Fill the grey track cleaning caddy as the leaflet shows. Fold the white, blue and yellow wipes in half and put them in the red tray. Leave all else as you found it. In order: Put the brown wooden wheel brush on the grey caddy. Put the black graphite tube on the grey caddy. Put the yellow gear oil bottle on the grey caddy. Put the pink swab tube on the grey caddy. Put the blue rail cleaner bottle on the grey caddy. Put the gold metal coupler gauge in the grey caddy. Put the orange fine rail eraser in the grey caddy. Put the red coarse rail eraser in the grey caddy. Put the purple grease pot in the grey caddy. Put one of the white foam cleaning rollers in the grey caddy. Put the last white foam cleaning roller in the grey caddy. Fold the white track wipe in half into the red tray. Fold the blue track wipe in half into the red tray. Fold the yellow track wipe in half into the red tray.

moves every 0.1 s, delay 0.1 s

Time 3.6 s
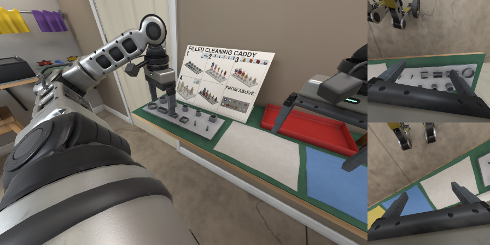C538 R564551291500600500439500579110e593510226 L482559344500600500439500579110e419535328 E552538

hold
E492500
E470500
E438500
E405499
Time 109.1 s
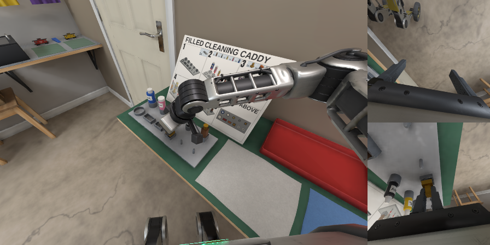C548 R487591321466589530434500425014e577531306 L391554277500600500400500492110e371531215 E495548

R500501499
hold
R500503499
R500504500
R500505500e500500500
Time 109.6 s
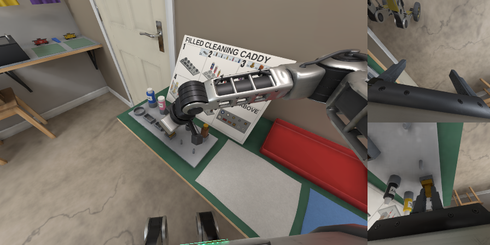C548 R487592321466589530434500425014e577532306 L391554277500600500400500492110e371531215 E495548

R500506500e500500500
R500505500e499500500 Le500502501
R500504500
R500502500
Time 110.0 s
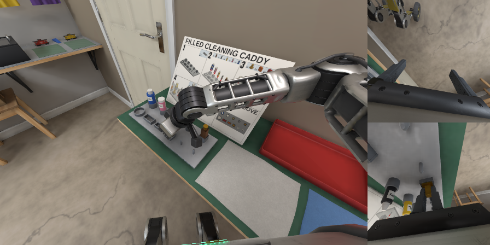C548 R487595321465589530434500425014e577533306 L391555277500600500400500492110e371531215 E495548

hold
hold
hold
R501502500499500500514
hold
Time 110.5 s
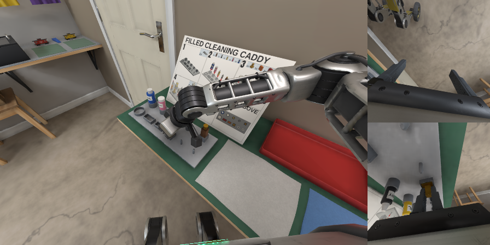C548 R487595321466589530434500425014e577533306 L391555277500600500400500492110e371532216 E495548

R500500500
hold
hold
hold
R500491500
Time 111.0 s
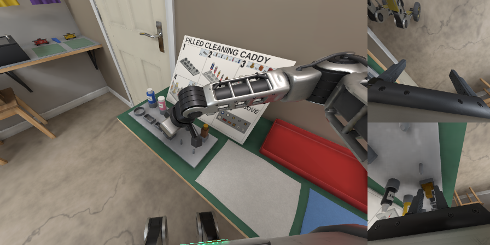C548 R487595321466589529434499425028e577533306 L391555277500600500400500492110e371532215 E495548

R500480500
R500471500
R500466500
R502460500
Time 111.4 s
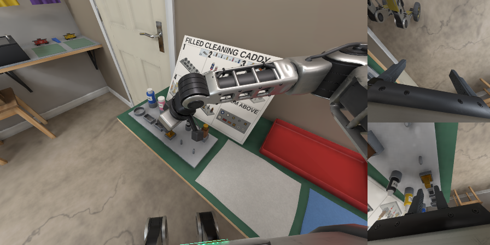C548 R487586321466589530434499425028e577529306 L391555277500600500400500492110e371532215 E495548

R507458500500500500503
R523468500500502500500e522480490
R539481499500504499500
R549491499500505500500
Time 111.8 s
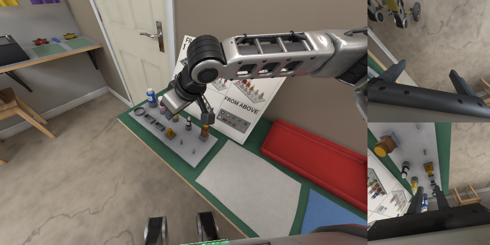C548 R494571321466589530432499426031e583521304 L391555277500600500400500492110e371532215 E495548

R552496499500504500500
R553499499500504499500
R552499498500504499500
R552499497500504500500
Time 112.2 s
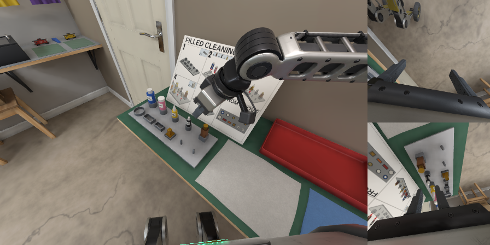C548 R516569320469589533428500431031e602521293 L391555277500600500400500492110e371532215 E495548

R552499497500504500500e538503456
R552499496500505499500
R551499496500507499500
R551500495499512500500
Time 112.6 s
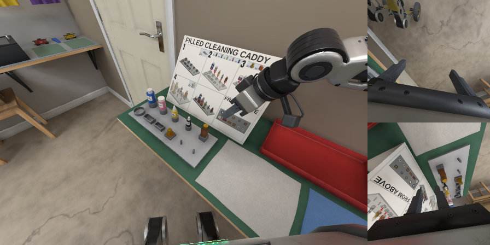C548 R538568319471589535423500436031e619523274 L391555277500600500400500492110e371532215 E495548

R551500494499516500500
R552499494499518499500
R553500493499518499500
R553500492500517500500
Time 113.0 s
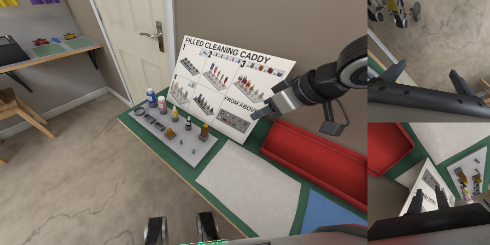C548 R561568316480589540410500456031e628527253 L391555277500600500400500492110e371532215 E495548

R553500492500516500500
R552500492500516499500
R552501491499515499500e498510462
R552500488499515500500
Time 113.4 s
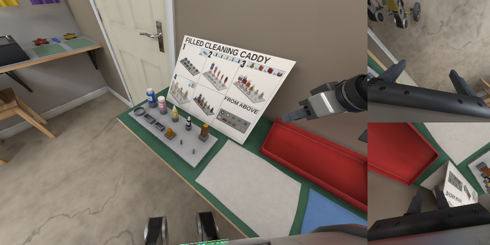C548 R583568312490590543402500478031e630530233 L391555277500600500400500492110e371532215 E495548

R552500486500516500500
R551500484500516499500
R550500481499516499500e491509469
R549500478499516500500
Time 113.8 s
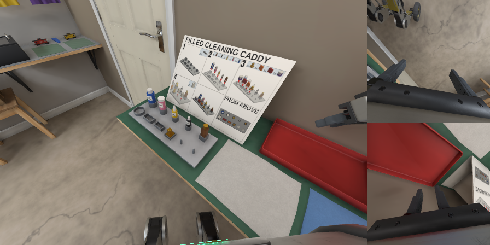C548 R605568306500590544400500501031e628534217 L391554277500600500400500492110e371532216 E495548

R548501476500517500500
R547501474500518499500
R545499472500518500500
R543500469499517500500e487507475
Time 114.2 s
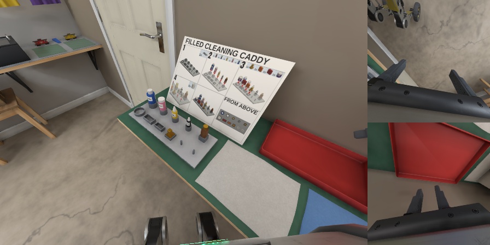C548 R626569295511590542404500527031e623538204 L391555277500600500400500492110e371532215 E495548

R543500467499517500500
R542500467499517500500
R541500466499517500500
R540501467500517499500e489502484
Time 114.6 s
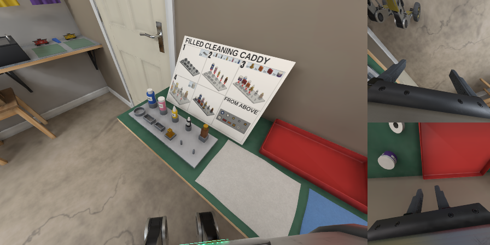C548 R644569281521590537413499550031e617539194 L391555277500600500400500492110e371532215 E495548

R539501468500517499500e491503488
R538501469499517500500e494501492
R537501469499517500500e496499495
R538503469500516500500
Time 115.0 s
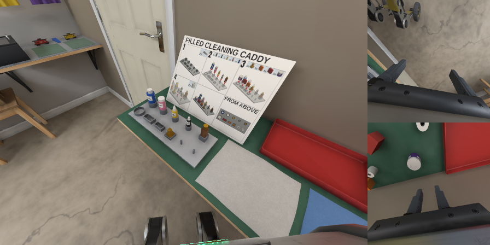C548 R661569267529591530429500570031e614539189 L391555277500600500400500492110e371532216 E495548

R539505469500513500500
R539506469500508500500
R540507469
R540509469500501499500
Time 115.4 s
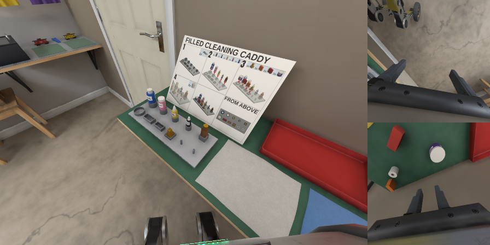C548 R678571254534591525441499581031e613539187 L391555277500600500400500492110e371532215 E495548

R540510470499501499500
R541511471499502500500
R541512471500502500500
R541513471
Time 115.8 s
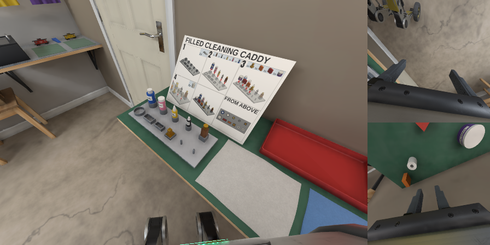C548 R695575240534591524443500582031e615538190 L391555277500600500400500492110e371532215 E495548

R539515473500502499500
R530522480
R519530487
R509532494
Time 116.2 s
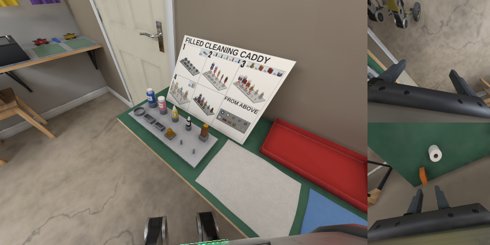C548 R710586229535591524444499583031e621540200 L391555277500600500400500492110e371532215 E495548

R503529499
R501522501
R500517500
R500509500
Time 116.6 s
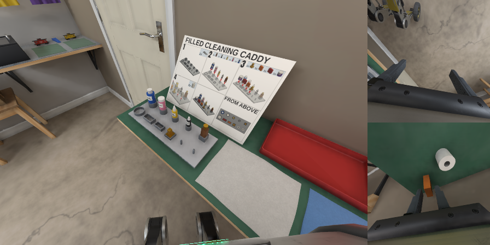C548 R711595229535591524444500583031e621544202 L391555277500600500400500492110e371532215 E495548

hold
hold
R499500501500500500495
hold
R500500500
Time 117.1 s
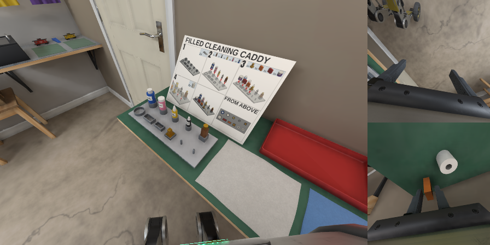C548 R711597229535591524444500583031e621545202 L391555277500600500400500492110e371532215 E495548

R500500500500500500495
R500500500
R500500500500500500495
hold
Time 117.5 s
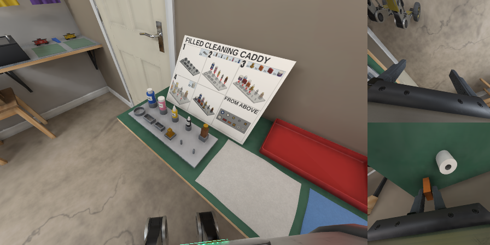C548 R711597229535591524444500583016e621545202 L391555277500600500400500492110e371532215 E495548

R500500500500500500495
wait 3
R500500500500500500496
R500500500500500500505
hold
hold
R499490499
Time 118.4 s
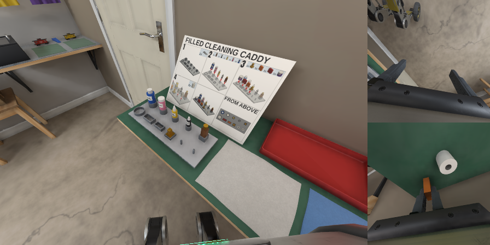C548 R711597229535591524444500583014e621545202 L391555277500600500400500492110e371532215 E495548

R498480499
R496471499
R493467501
R484466508500499500500
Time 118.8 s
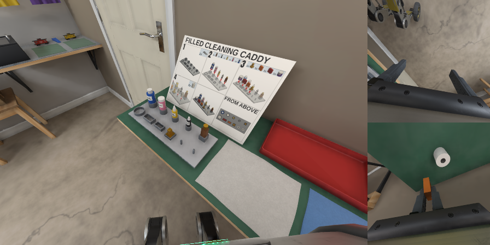C548 R709587229535591524444500583014e620542200 L391555277500600500400500492110e371532215 E495548

R474469516500497500500
R465477523500496500500
R460485528500496501500e486503482
R458488530500496501500
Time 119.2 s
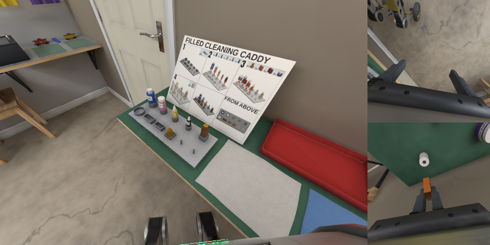C548 R697576236535591525441501581014e616538192 L391555277500600500400500492110e371532215 E495548

R458489531500496501500
R458490532501496500500
R458491532501496500500
R458492532500496501500
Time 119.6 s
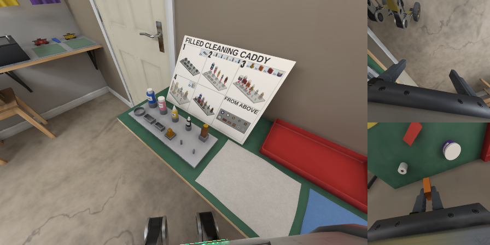C548 R680571250533590527437501577014e612539186 L391555277500600500400500492110e371532215 E495548

R458493533500495501500
R460494534500491501500e504503505
R461495534500486500500
R462497534501483500500
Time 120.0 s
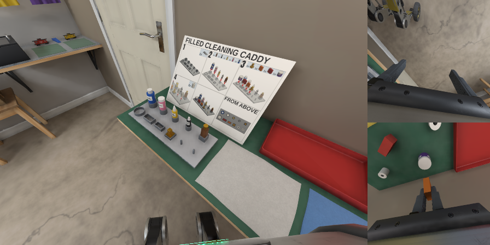C548 R662568264530591530429500570014e612539186 L391555277500600500400500492110e371532215 E495548

R461498533500482501500
R461498534500482501500
R461499535500482500500
R460500535501482500500e513501520
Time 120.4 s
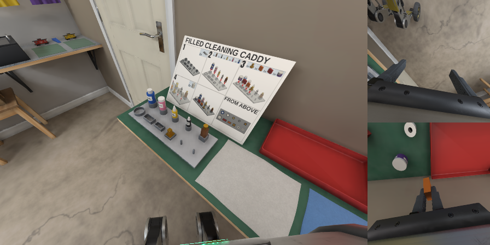C548 R645567278521591536413500549014e615538191 L391555277500600500400500492110e371532215 E495548

R459500535501483501500e514501523
R458500534500483501500e515498526
R456500533500483500500e515494527
R454500530500482500500e514495528
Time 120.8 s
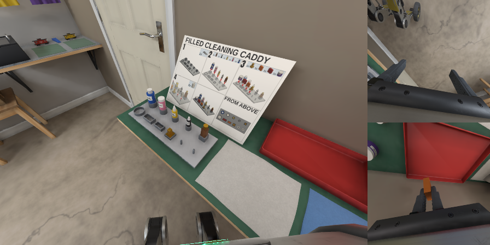C548 R627567293510591541403500525014e621537200 L391554277500600500400500492110e371531216 E495548

R453499527500482500500e512495529 Le499499499
R452499524501483500500e510495531
R451500522501484500500e510495530
R449501519500484501500
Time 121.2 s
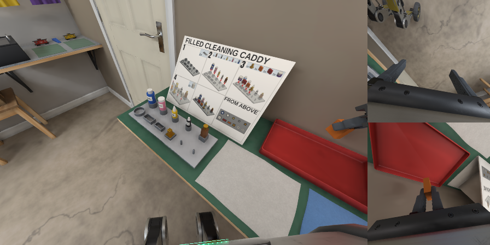C548 R607567305500591542400500500014e627536213 L391555277500600500400500492110e371532215 E495548

R448500516500484501500
R447499513500484500500
R447500510500484500500
R447500508500484500500
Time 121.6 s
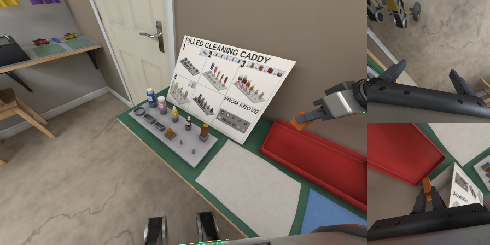C548 R584567311490591541403500476014e630531228 L391555277500600500400500492110e371532216 E495548

R447499508500484501500
R446500508500484501500
R446500507500484500500
R446500507501484500500e485491551
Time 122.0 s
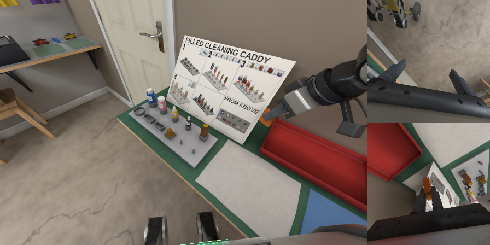C548 R561567314481591537411500454014e629528248 L391555277500600500400500492110e371532215 E495548

R447500508500485501500e480489551
R448500509500487501500e476489550
R448500509500490500500
R448500509500493500500
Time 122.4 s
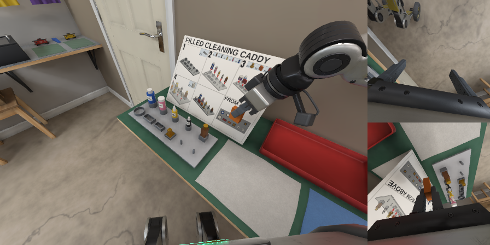C548 R538567318473591532423500436014e621524270 L391555277500600500400500492110e371532215 E495548

R448500510501495501500
R448501510501497501500
R448501510500497500500e457492537
R448500511500497500500
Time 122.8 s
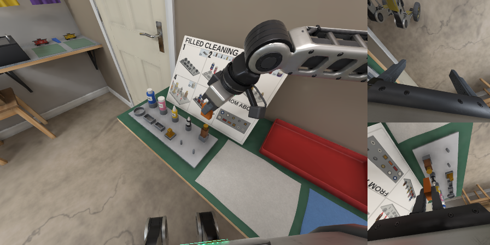C548 R513568323471591530428500431014e600520294 L391555277500600500400500492110e371532215 E495548

R448500511500496500500
R448501511500496501500
R449502511501496501500
R449503511501496501500
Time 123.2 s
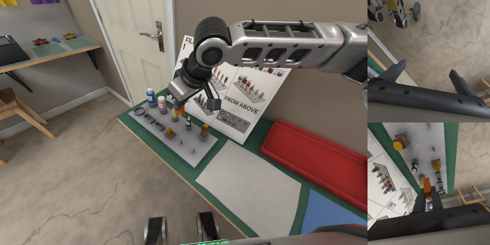C548 R494568327469591529431500428014e585519303 L391555277500600500400500492110e371532216 E495548

R452506510500496501500e454502512
R466519507e469506507
R483532504
R495536502
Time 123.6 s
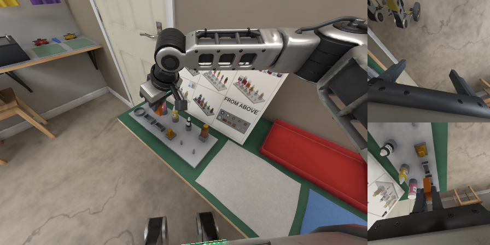C548 R476574331468591527434499425014e567521308 L391555277500600500400500492110e371531215 E495548

R499531501
R500524500
R500517500
R501510500
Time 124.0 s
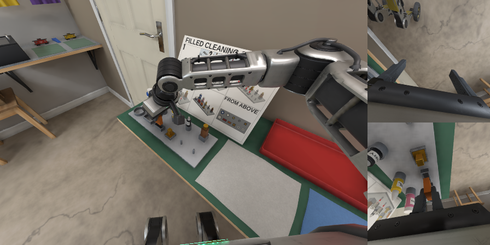C548 R475586331467590527434499425014e565528309 L391555277500600500400500492110e371532215 E495548

hold
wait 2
R500501501
R499502502
R499503501
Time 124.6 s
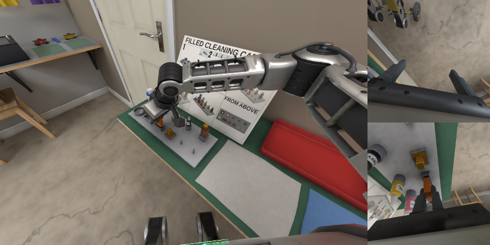C548 R476588331467590528434499425014e565530309 L391555277500600500400500492110e371532215 E495548

R500503500
R500502500
hold
hold
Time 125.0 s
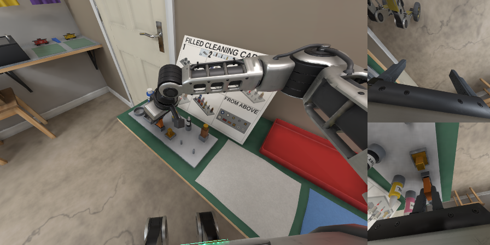C548 R475589331467590527434499425014e564531309 L391555277500600500400500492110e371532215 E495548

R500501501
R500502501
R500503500
R500504500
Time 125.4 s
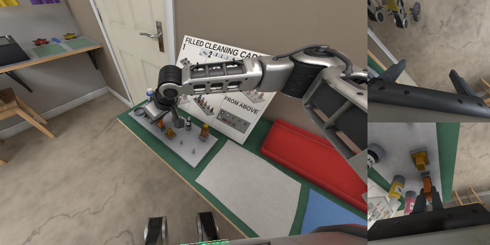C548 R475590332468590527434499425014e564531309 L391555277500600500400500492110e371532215 E495548

R500505500
R500505500
R500505499
R500506499
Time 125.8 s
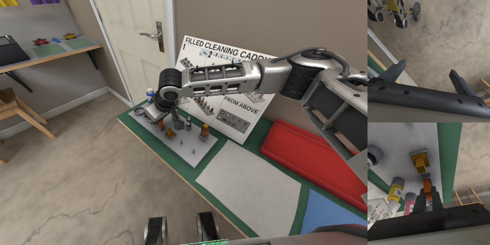C548 R475592332467590528434499425014e564532309 L391555277500600500400500492110e371532215 E495548

R500506500
R500505501
hold
hold
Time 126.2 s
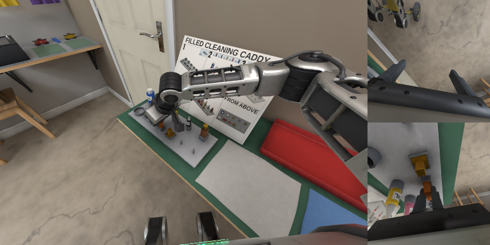C548 R475594332467590528434499425014e564533309 L391555277500600500400500492110e371532216 E495548

R500502500500500500514
hold
hold
hold
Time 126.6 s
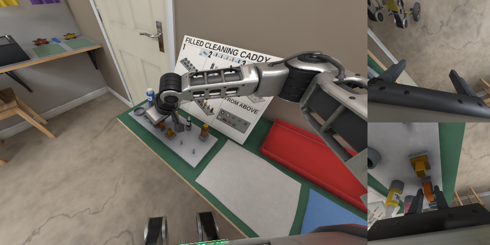C548 R475594332467590528434499425028e564534309 L391555277500600500400500492110e371532215 E495548

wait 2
R500490500
R500480500
R500471500e501481500 Le500500500
R501467500
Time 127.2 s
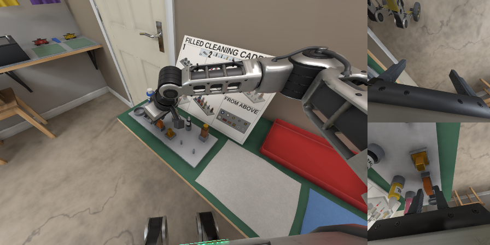C548 R475589331467590527434499425028e564532309 L391555277500600500400500492110e371532215 E495548

R504460500
R509459498500500499508
R525469495500502499500
R541484492500504500500
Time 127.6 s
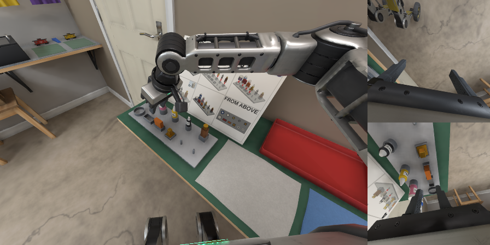C548 R478572331468591528434500425036e567523308 L391555277500600500400500492110e371532215 E495548

R550494491500504500500e548494486
R551498490500504500500
R551499490499504499500
R552499490499504499500
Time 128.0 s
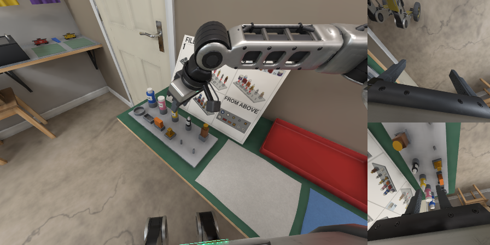C548 R499569327470590530429500429036e585520303 L391554277500600500400500492110e371532216 E495548

R552499490499503499500
R551500490499503500500
R551500490500504500500e541503463
R551499490500504499500e539501459
